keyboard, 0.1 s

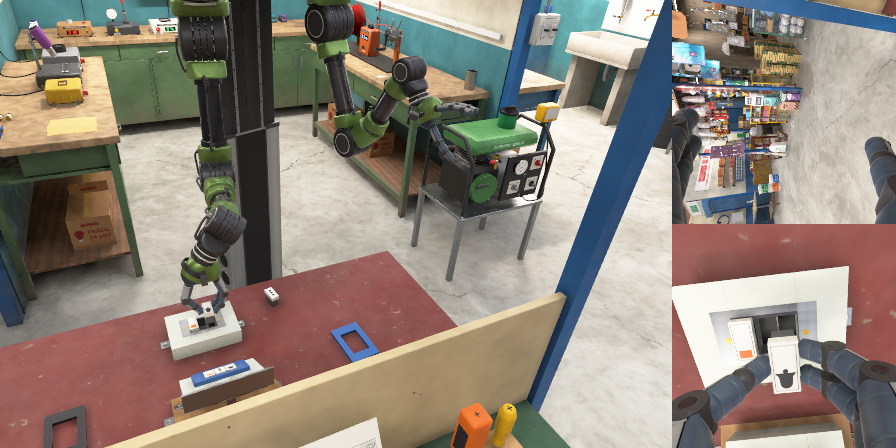R -288 826 893, 3 100 -1, 91 -2 41, 18, tips 0 -17 145, 12 18 146, -12 18 147. L 353 471 1212, 65 26 -71, -17 97 19, 126, tips 0 75 145, 12 -74 147, -12 -74 147. Base. Camera 921, 2 54 84, 100 -4 0

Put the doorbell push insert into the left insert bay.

R> f2 x15
